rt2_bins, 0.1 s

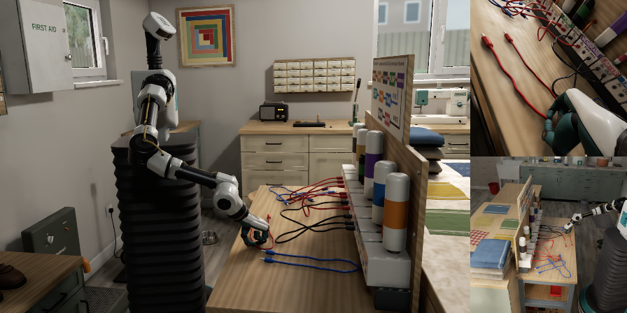R 348 -531 -2, 0 0 -100, 97 25 0, 0, tips 17 37 106, 19 51 108, 7 45 62, -10 43 56, -22 41 51. Base. Camera 211 -1754 593, 6 97 -22, 100 -7 -4

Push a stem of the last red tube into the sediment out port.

0 129 128 128 128 128 128 254 128 128 128 128 128 128 128 128 128 128 128 128 128 128 128 128 128 128
